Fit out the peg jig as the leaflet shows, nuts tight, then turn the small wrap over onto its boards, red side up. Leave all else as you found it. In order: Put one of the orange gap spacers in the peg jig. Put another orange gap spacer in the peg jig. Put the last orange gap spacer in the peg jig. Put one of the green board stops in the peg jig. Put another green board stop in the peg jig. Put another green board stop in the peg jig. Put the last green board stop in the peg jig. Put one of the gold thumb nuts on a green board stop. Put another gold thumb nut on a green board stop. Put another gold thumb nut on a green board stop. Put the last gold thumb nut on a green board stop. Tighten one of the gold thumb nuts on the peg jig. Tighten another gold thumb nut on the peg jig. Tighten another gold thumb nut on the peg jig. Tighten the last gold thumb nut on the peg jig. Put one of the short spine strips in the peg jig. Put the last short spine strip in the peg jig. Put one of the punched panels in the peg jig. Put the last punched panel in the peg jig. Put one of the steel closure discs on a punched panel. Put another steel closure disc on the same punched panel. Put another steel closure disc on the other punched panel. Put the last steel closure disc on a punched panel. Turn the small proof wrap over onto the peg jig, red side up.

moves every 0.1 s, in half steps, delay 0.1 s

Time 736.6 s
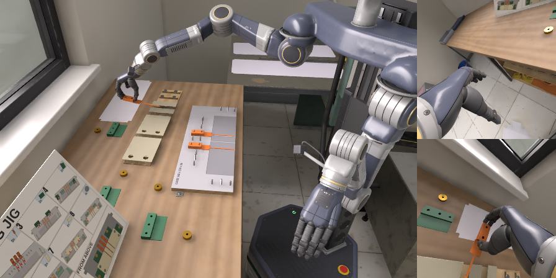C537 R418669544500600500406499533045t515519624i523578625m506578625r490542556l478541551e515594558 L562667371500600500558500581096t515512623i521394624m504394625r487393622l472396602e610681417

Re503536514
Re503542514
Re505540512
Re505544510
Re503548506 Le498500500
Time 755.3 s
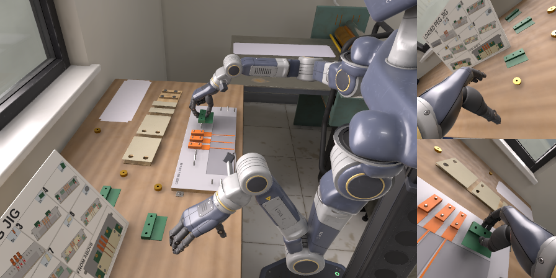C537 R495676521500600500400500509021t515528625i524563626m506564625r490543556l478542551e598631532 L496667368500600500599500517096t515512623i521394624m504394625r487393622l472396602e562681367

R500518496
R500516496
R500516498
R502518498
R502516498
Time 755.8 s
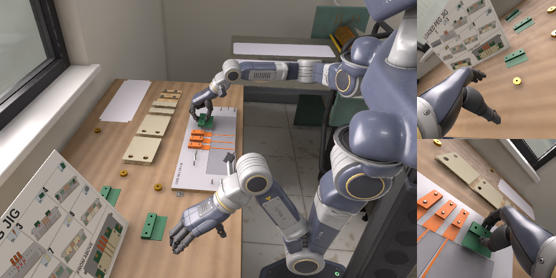C537 R494681521501600501401500510021t515528625i524563626m506564625r490543556l478542551e598633531 L496667368500600500599500517096t515512623i521394624m504394625r487393622l472396602e562681367

R502514500
hold
R500502498
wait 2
R502500498
Lr500502500
Rt503523492m499491496 Li501500500m501500500r500520501l501508504
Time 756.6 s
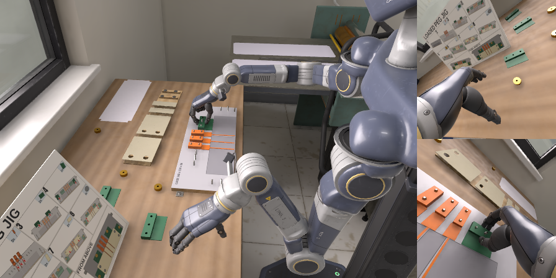C537 R494684521501600501400500510021t515528625i524563626m506564625r490543556l478542551e598635530 L496667368500600500599500517096t515512623i521394624m504394625r487393622l472396602e562681367

Li502500500r501552487l503537506
Lm502500500r502563458l507561486
Li502500500r502544447l507555457
Lr502516459l505528452
Lr501502485l501504471
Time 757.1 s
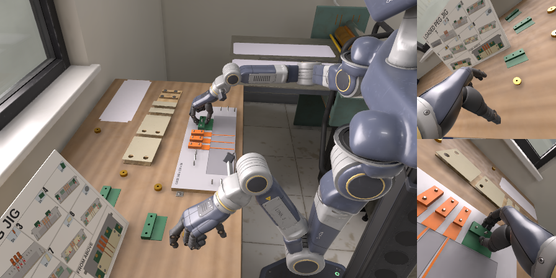C537 R495684521501600501400500510020t515528624i524564626m506564625r490543556l478542551e598635530 L496667367500600500599500517096t515512623i523395624m506394625r489460577l480461578e562681367

Ll500499491
Rt502517495i499491497m500493497 Lt500496501i500507501m500504500r500500497l500500497
Rt501506499i500497499m500497499 Lt500488501i500515501m500512500
Rt500499500i500501500m500501500 Lt500489501i500514501m500512500r500499497l500500499
Rt500498500i500502500m500502500 Lt500487500i500511500m500512500
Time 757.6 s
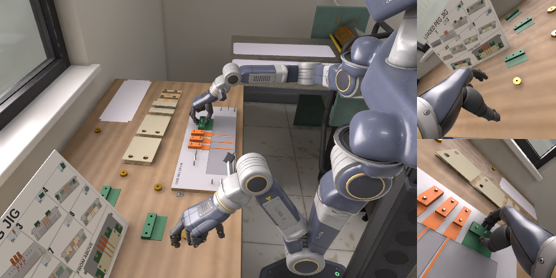C537 R495684521500600501400500510022t515528624i524564626m506565625r490543556l478542551e598635530 L496667368500600500599500517086t515505624i524406626m506401625r490460567l479461559e562681367

Rt500497500i500503500m500503500 Lt500488500i500511500m500512500
Rt500496500i500504500m500504500 Lt500487500i500511500m500512500
Rt500493500i500507500m500506500r500498504l500499504 Lt500487500i500511500m500512500
Rt500493500i500505500r500499504l500499503 Lt500488500i500505500m500512500
Rt500494500r500498507l501498506 Lt500496500i500505500m500505500
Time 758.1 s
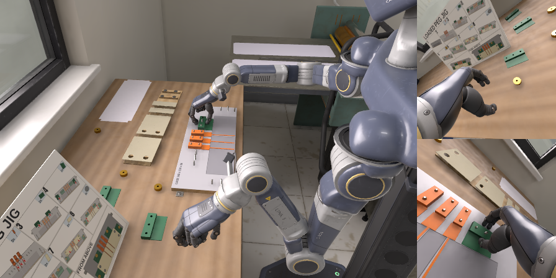C537 R494684521501600501400500510033t515523624i524571626m506570625r490542558l478541552e598635530 L496667367500600500599500517051t515486624i524422626m506419625r490460566l479461560e562681367

Rr500500504l501499503 Lt500498500i500503500m500505500
Rr500500504 Lt500501500i500501500m500501500
Rt501498500r500500502l500500502 Lt500493499i500504499m500505499r500500499l500500499
Rt501499500r500500502 Lt500498500i500501500m500501500r499500500l500500501
Rr500500502 Lt500494499i500504499m500503499r500500499l500500499
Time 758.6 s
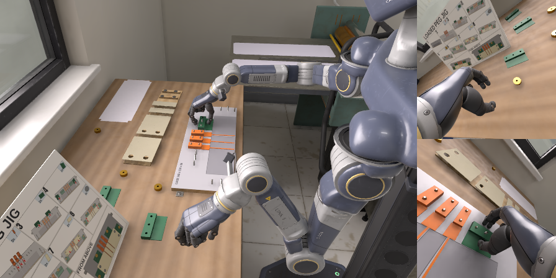C537 R495684521501600501400500510038t515519624i524572626m506572625r490541564l478540557e598635530 L496667368500600500599500517038t515480624i524426625m506427625r490460566l479461559e562681367

R500496498t501500500l500500502 L502500502t500501500i500499500m500499500r500499500l500500501
R500480498t500501501r500499501 L501500518500502500500r501500500
R504458498t500502500l501500501e497476510 L497500538500504500500
R514436495500494500500e507466515 L493500562500504500500
R531426492500486500500t500502500e521468514 L487500581500506500500r499500500
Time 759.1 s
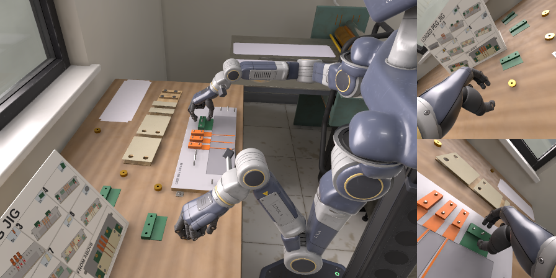C537 R495678521501600501400500509038t515520625i524572626m506572625r490540566l478539559e598632531 L495668374500600500599500515038t515480624i524426625m506427625r491460566l479461560e562681368

R561448487500466500500e551488510 L477500588500508500500
R590478479498448500500e574508504 L465502587500510500500
R602492476498440500500e580516499 L449502582502510500500
R604494474498440500500e575518492 L438502575502508502500
R604496474498440498500e567518487 L427502564500508502500
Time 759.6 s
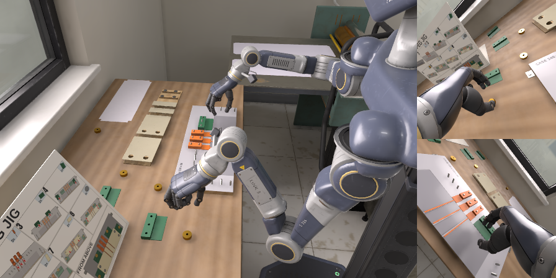C537 R516669516500600501405500468036t516521625i524572626m506572625r490540566l479539559e614630533 L485668398501600500600499507038t515480624i524426625m506427625r490460566l478461560e553678374

R602496474498440498500e559514487 L419500554502506500500
R598496476498442500500e551510486 L414500545502506500500
R590498477498446498500e543506487 L411502539502506502500
R572498482498458498500e529504490 L407500533502506502500
R547498486498472498500e518502495 L404500526502506502500
